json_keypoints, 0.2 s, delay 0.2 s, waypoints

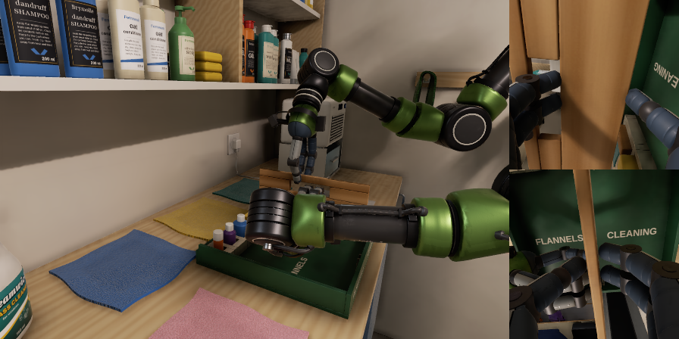R 568 72 193, 0 0 -100, -3 -100 0, 11, tips 0 -16 145, 12 13 147, -12 13 147. L 527 86 122, -2 -100 0, 0 0 -100, 57, tips 0 37 145, 12 -37 146, -12 -37 146. Base. Camera 371 696 386, 43 -86 -27, -89 -45 2
{"right": {"points": [568.2, 72.4, 313.5, 568.6, 87.9, 193.5, 567.6, 56.6, 193.5], "thumb": [0.0, -15.7, 145.2], "index": [11.5, 12.9, 146.5], "middle": [-11.5, 12.6, 146.5]}, "left": {"points": [530.1, 205.9, 121.7, 526.9, 85.8, 83.7, 527.2, 86.1, 160.4], "thumb": [0.0, 37.2, 145.2], "index": [11.5, -36.6, 146.5], "middle": [-11.5, -36.6, 146.4]}, "base": [0.0, 0.0, 0.000]}

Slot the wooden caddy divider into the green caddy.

{"right": {"points": [567.9, 71.9, 313.8, 568.2, 81.7, 193.8, 567.5, 61.8, 193.8], "thumb": [0.0, -10.7, 143.5], "index": [11.5, 5.2, 145.3], "middle": [-11.5, 7.3, 144.9]}, "left": {"points": [530.8, 207.2, 122.7, 527.5, 87.2, 91.8, 527.5, 87.2, 153.6], "thumb": [0.0, 21.0, 142.3], "index": [11.5, -23.9, 144.5], "middle": [-11.5, -23.9, 144.5]}}
